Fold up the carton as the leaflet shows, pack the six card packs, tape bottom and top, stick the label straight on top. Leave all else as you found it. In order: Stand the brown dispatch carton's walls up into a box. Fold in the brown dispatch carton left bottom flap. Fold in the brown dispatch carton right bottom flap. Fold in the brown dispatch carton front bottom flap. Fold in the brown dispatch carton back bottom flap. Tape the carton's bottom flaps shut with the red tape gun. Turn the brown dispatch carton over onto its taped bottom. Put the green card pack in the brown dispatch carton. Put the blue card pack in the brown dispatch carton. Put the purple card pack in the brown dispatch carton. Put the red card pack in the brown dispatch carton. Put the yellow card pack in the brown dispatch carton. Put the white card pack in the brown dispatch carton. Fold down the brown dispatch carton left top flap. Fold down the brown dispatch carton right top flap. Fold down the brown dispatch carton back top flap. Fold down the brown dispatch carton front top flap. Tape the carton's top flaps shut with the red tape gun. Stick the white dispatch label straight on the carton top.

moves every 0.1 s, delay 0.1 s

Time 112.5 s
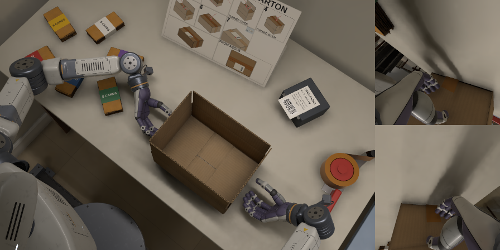C570 R553805312435515575476589462057t515511624i521583625m504583625r488583621l472586609e532756230 L485806366579503438551440562056t515488625i521418626m504418625r488417622l472415609e379785400

R507447481510491488500t501481499m500518500l500513495 L489489507515502498500
R506445480510491487500t500490498m500510500r500508500l500508496 L488489506515503498500l500496499
R507445481511491488500r500505500l500504498 L489489507515503498500l499497499
R507446482511491488500r500503500 L489490508515503498500r500499500
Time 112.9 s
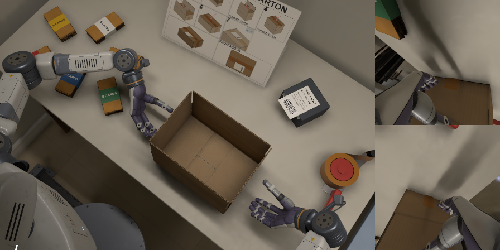C570 R555786305430517569495596471096t515489623i521605625m504605625r487604622l473601604e531748221 L481802368577512438550428548086t515504625i521403626m504403625r488403622l473404607e376779403

R507450482510491489500e497480487 L488490509517503497500e494491503
R505454484508492490500 L487490508518505497500e489480507
R503471490505495494500 L487489508524510496500e493475509
R502489496 L487489510530515494500
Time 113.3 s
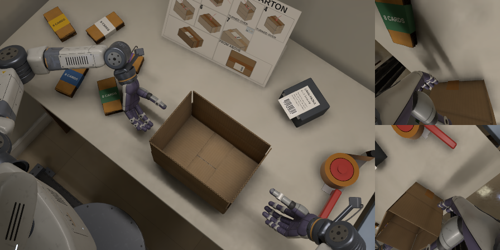C570 R558765297424520562514598485096t515488623i521605625m504606626r487607622l472604602e530740214 L476799371575524438548417527086t515504625i521403626m504403625r488402622l472402606e371773405

R501499499501499500500 L488489510534519494500
L487489509535520494500
L485489509535519494500
L484490509534519494500
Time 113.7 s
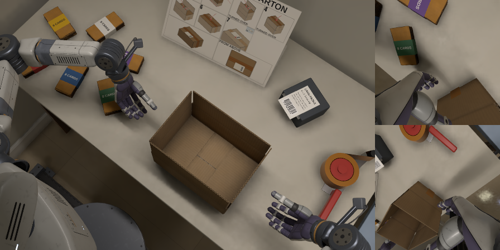C570 R558762296423521561516598487096t515488623i521605625m504606626r487607622l472604602e529739214 L471795376562546437539412474086t515504625i521403626m504403625r488402622l472402606e370764408

R500500501 L485491509534519494500
L485493508534520493500
L484496509532522494500
L483498510528526497500
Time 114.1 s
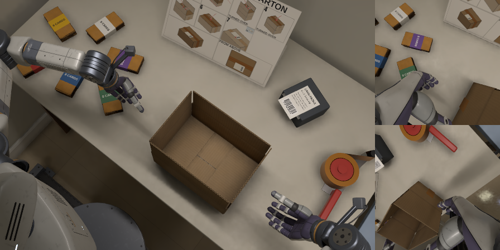C570 R558762296424521561516598487096t515488623i521605625m504606626r487607622l472604602e529739214 L464792380552569450516434426086t515504625i521403626m504403625r488402622l472402606e365759409

L482502512522530500500
L482506513518534503500
L482509513516536504500
L481511513516537504500
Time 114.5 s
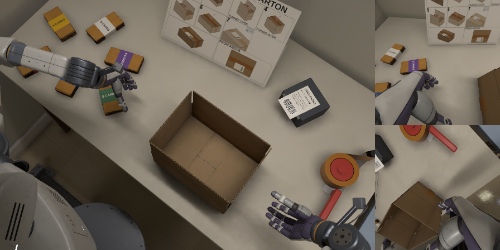C570 R558762296424521561516598487096t515488623i521605625m504606626r487607622l472604602e529739214 L456793386534584458478464410086t515504625i521403626m504403625r488402622l472402606e354755407

L481512512517537504500
L481512511517536505500
L481512511517537505500
L481512511516536505500
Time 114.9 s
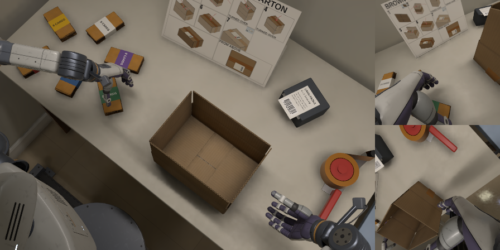C570 R558762296424521561516598487096t515488623i521605625m504606626r487607622l472604602e529739214 L447798391508594468434481427086t515504625i521403626m504403625r488402622l472402606e344752404

L487508508511525503500
hold
L499501500501502500500
hold
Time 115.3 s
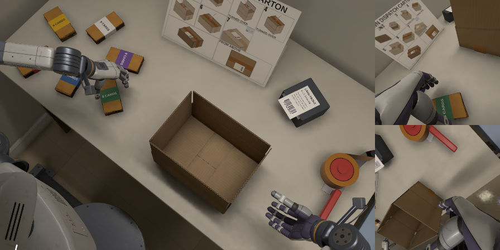C570 R558762296424521561516598487096t515488623i521605625m504606626r487607622l472604602e529739214 L441802395495598483413488452086t515504625i521403626m504403625r488402622l472402606e339750402

L500500500
hold
L498501502502504500500
L491506505508517502500
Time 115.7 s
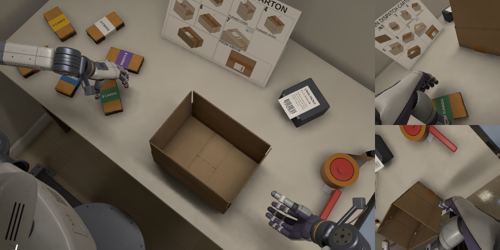C570 R558762296424521561516598487096t515488623i521605625m504606626r487607622l472604602e529739214 L441802395495599484413488453086t515504625i521403626m504403625r488402622l472402606e339750402

L485510507511526504500
L489507505508518502500
hold
hold
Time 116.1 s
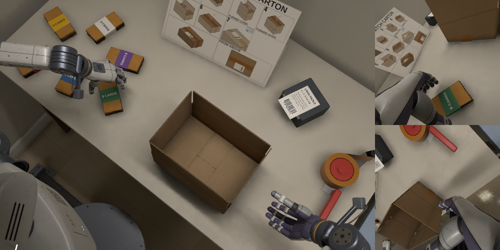C570 R558762296424521561516598487096t515488623i521605625m504606626r487607622l472604602e529739214 L437805398490599497404490475086t515504625i521403626m504403625r488402622l472402606e336749400

hold
hold
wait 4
Le501496501
hold
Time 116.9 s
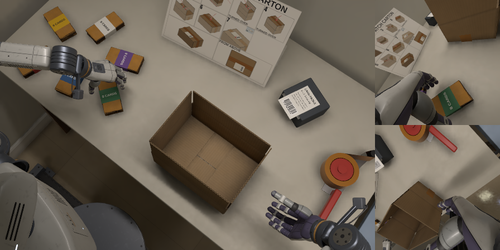C570 R558762296424521561516598487096t515488623i521605625m504606626r487607622l472604602e529739214 L437805398490599497404490475086t515504625i521403626m504403625r488402622l472402606e335749400

Le501492502
hold
Le502493501
Le502492502
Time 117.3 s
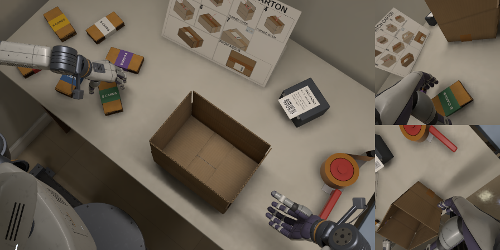C570 R558762296424521561516598487096t515488623i521605625m504606626r487607622l472604602e529739214 L437804398490600497404490475086t515504625i521403626m504403625r488402622l472402606e336746401

Le502492502
Le502492502
Le502492502
Le502492502
Le502492502
Le502492502
Le502492502
Le502492502
Le502492502
Le502492502
Le502492502
Le502492502
Le502492502
Le502492502
Le502492502
Le502492502
Le502492502
Le502492502
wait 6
L500513499
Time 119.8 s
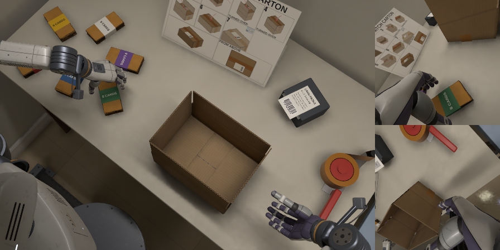C570 R558762296424521561516598487096t515488623i521605625m504606626r487607622l472604602e529739214 L437805398490599497404490475086t515504625i521403626m504403625r488402622l472402606e336746401

L500526499
L500533499
L500530499t500495500i500505500m500506500r500505500l500505502
L500519499t500489500i500511500m500512500r500511500l501510503
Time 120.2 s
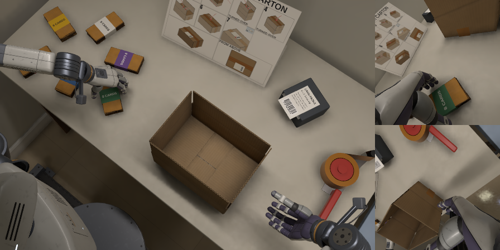C570 R558762296424521561516598487096t515488623i521605625m504606626r487607622l472604602e529739214 L437815398490599497404490475086t515504625i521403626m504403625r488402622l472402606e337748401

L500507500t500489500i500511500m500512500r500511500
Lt500490500i500509500m500505500r500510500l500508501
Lt500497500i500504500m500504500r500505500
L500500500t500501500i500499500m500501500r500505500l500505500
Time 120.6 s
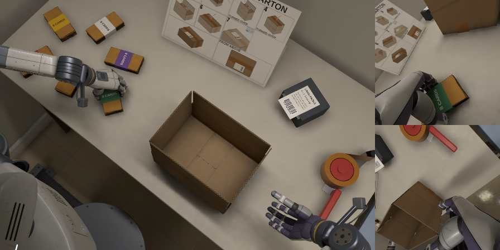C570 R558762296424521561516598487096t515488623i521605625m504606626r487607622l472604602e529739214 L437818398490599497404490475063t515492625i521415626m504414625r488415622l473414609e338749401

Lt500496500i500502500m500502500
Lt500488500i500505500m500502500
Lt500486499i500507499m500503499
L501494499m500503499
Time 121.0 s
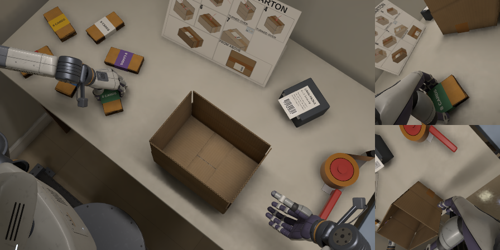C570 R558762296424521561516598487096t515488623i521605625m504606626r487607622l472604602e529739214 L437818398490599497404490475061t516491625i521416626m504416625r488417622l473418609e338749401

L506473496500502501500t500486499i500508500m500506500r500503499l500502500
L513452492500504501500m500506500
L525446484500509500500i500508500
L534450479500513500500m500505499
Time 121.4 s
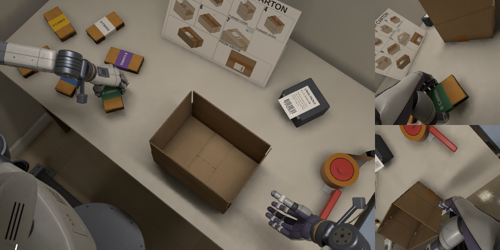C570 R558762296424521561516598487096t515488623i521605625m504606626r487607622l472604602e529739214 L440805395490599498403489479059t516491625i521417626m504417625r487418621l473419609e339748402

L541452476500515500500e546494519
L541454476500515500500
L541454475500515500500
L541453474500515500500
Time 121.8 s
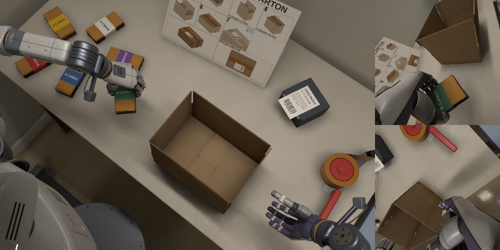C570 R558762296423521561516598487096t515488623i521605625m504606626r487607622l472604602e529739214 L457785385490599500401490500059t516491625i521417626m504417625r487418621l473419609e356745409

L541453475500514500500t499487499
L541457475500514500500e556481502
L544463473500515501500i500507500e558480498
L547472471500515501500m500504500e563484492
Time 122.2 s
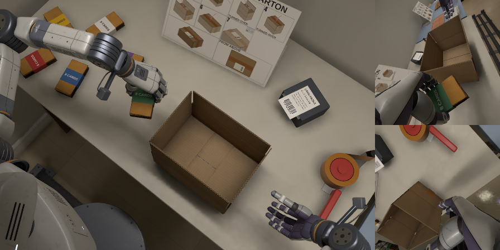C570 R558762296423521561516598487096t515488623i521605625m504606626r487607622l472604602e529739214 L474766374489599503403489522059t516491625i521417626m504417625r487418621l473419609e380739411

L551483469501515503500t499487499i500506500e566485486
L554492467502516504500
L556498466503516505500
L557501464503516505500
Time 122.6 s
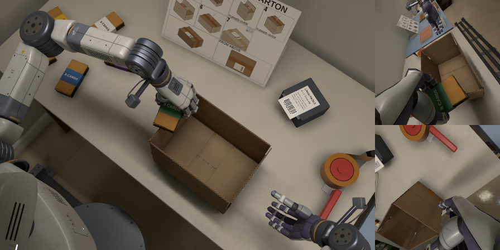C570 R558762296424521561516598487096t515488623i521605625m504606626r487607622l472604602e529739214 L495760360485599507411483543059t515491625i521417626m504417626r487418621l473419609e408733405

L557502464503516504500
L552502468502514503500t499488499r500502500
L531502481501508502500t499489499
L510501494501503500500i500505499
